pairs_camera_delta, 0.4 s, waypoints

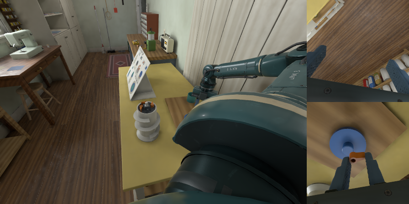R 246 43 667, -10 87 48, 85 32 -41, 27. L -342 -60 75, 0 79 62, -64 47 -60, 110. Base. Head -50 38. Camera 1343, 0 -79 -62

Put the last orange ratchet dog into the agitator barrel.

R: position x=-114 y=-32 z=-80 rotation rx=-0.3 ry=-13.0 rz=-9.9 grip=-5 | L: position x=+0 y=+0 z=+0 | base forward=+0 left=+0 turn_left=+0.0 | head pan=+0.1 tilt=+0.0
